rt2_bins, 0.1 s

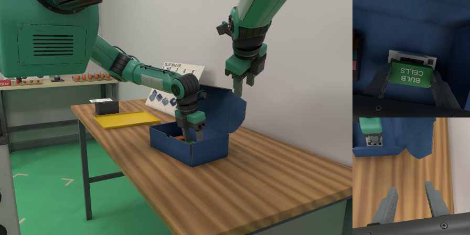R 511 -264 270, 43 43 -79, 87 4 49, 44. L 501 -53 48, 21 2 -98, 5 -100 -1, 61. Base. Camera -100 -846 392, 54 81 -25, 83 -55 0

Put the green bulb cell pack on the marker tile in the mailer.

0 128 128 128 128 128 128 154 128 128 128 128 128 128 137 128 128 128
